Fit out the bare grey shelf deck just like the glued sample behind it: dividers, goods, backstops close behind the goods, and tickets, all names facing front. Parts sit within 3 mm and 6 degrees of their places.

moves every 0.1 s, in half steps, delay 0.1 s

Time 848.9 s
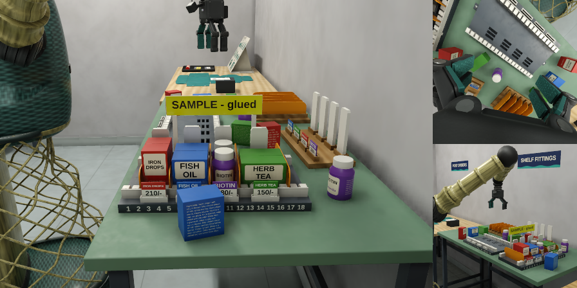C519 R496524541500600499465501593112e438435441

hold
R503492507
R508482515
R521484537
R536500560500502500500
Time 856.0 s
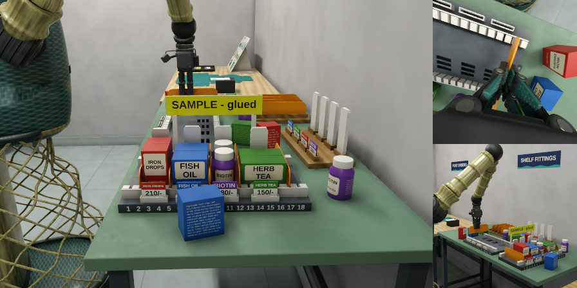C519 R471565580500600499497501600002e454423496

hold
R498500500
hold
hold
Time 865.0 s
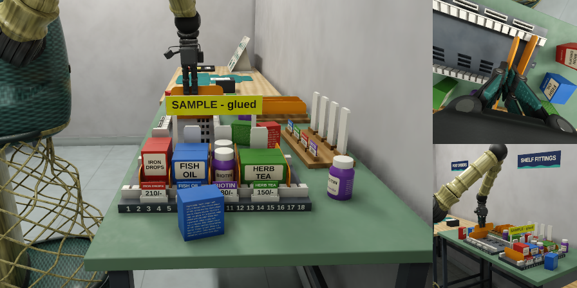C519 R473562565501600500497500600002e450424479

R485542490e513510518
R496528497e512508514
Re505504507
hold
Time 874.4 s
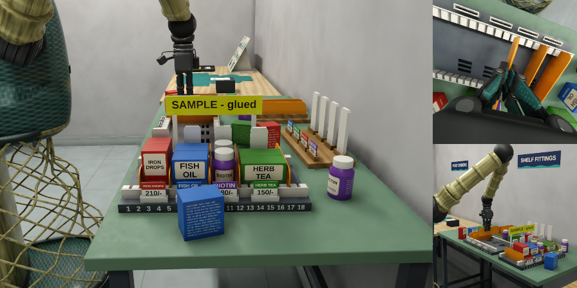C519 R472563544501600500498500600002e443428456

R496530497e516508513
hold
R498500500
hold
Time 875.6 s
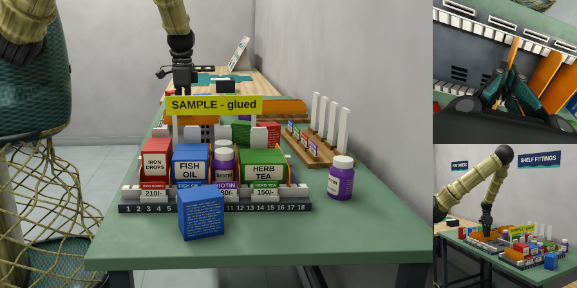C519 R472573543500600499497501600002e448430462

R500522500
R500520500
R500512500
hold
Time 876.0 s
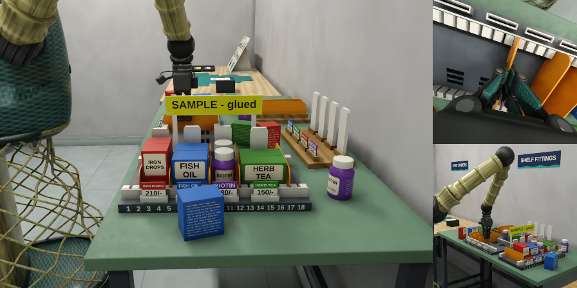C519 R472577543500600499497501600002e451432463

hold
R500504500
R500502502500500498510
hold
hold
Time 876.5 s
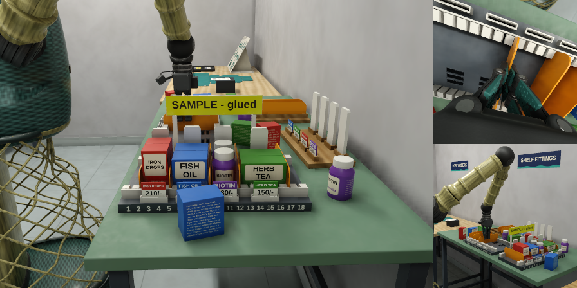C519 R472577543500600499497501600002e451432463

R500498500500500500500
hold
hold
hold
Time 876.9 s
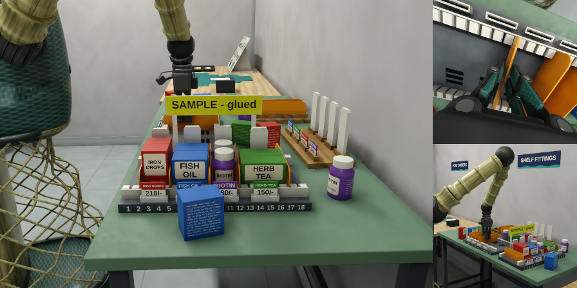C519 R472577543500600499497501600016e451432464

R500480502
R500460502e481488479
R503446505e476488474
R515446510e479488481
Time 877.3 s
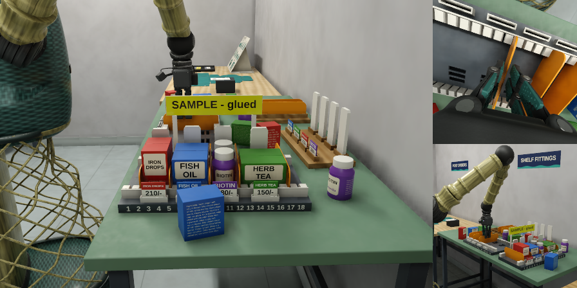C519 R472573543501600499497501600016e449431461

R541454526e495496503
R564466544e518504527
R585480557e536512546
R598488565500500500503e546520557
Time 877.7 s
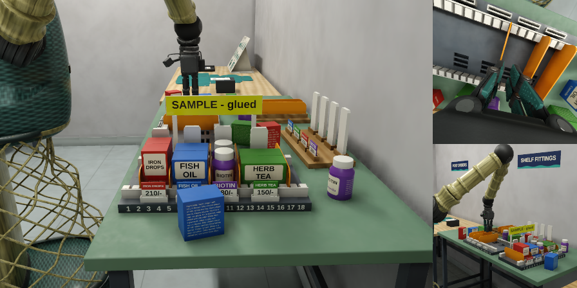C519 R480563548501600499497501600016e448430462

R602492566e548524562
R602494566500502500507e547526564
R600494565e545528563
R600494565502500498504e543530565
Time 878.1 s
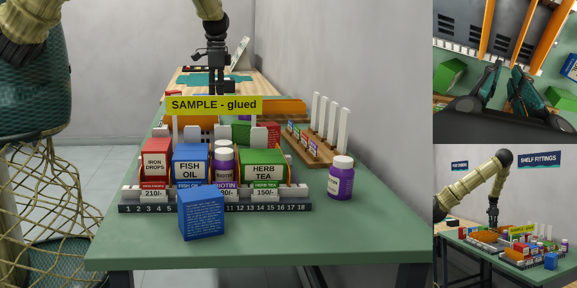C519 R504561564499600499498501600024e461436478

R602494566e541534567
R602494566e538538568
R602494566500502498500e538540572
R602496566e538542574
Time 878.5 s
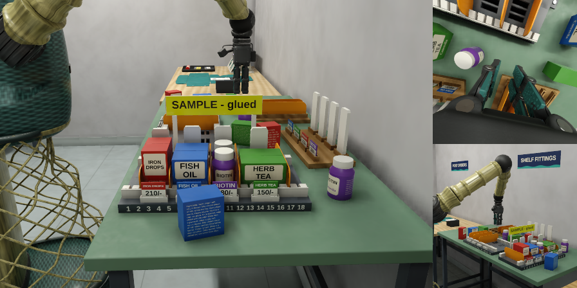C519 R524559576499600499498501600028e467442489

R600498565e535548576
R596502563e533552578
R581510552e526550569
R561520539e520544554
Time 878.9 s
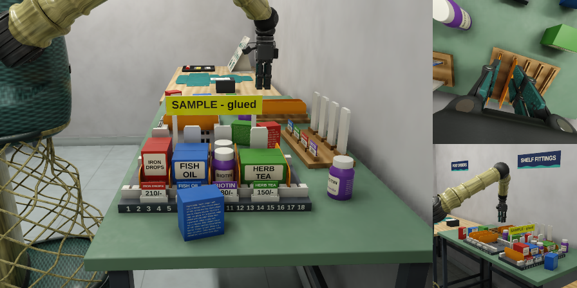C519 R548559592499600499499501600028e477456510

R535530521
R515532508
R504524501
hold
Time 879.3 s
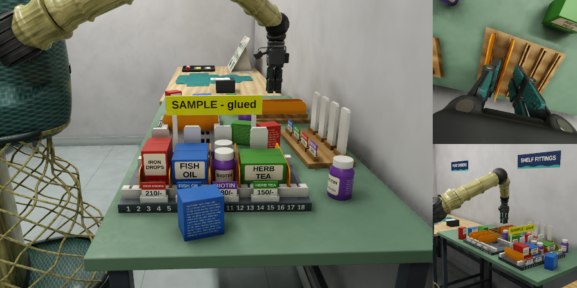C519 R555564596500600499498501600028e479461515

hold
R498500500
hold
hold
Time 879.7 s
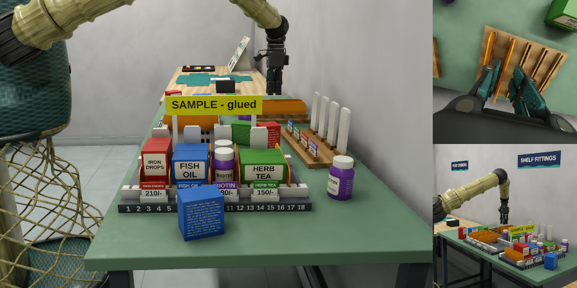C519 R554565596501600499498501600028e479461515

hold
R502510500
R504520501
R502530500
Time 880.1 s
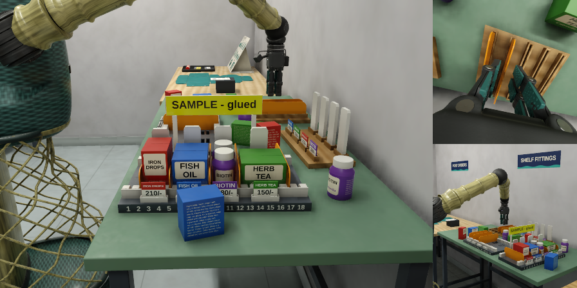C519 R555567596501600499498501600028e479462515

R500534500
R500538502e508522501
R500540502
R500528500
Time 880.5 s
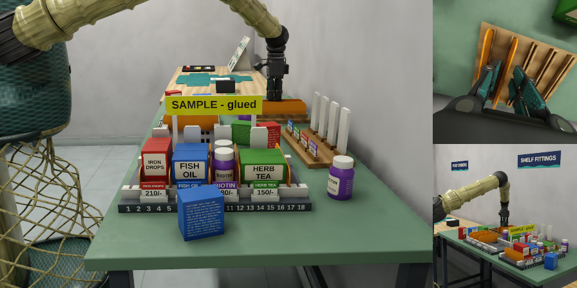C519 R555575596500600499498501600028e481466516

R500510500
hold
R498498500500502500472
R500500500
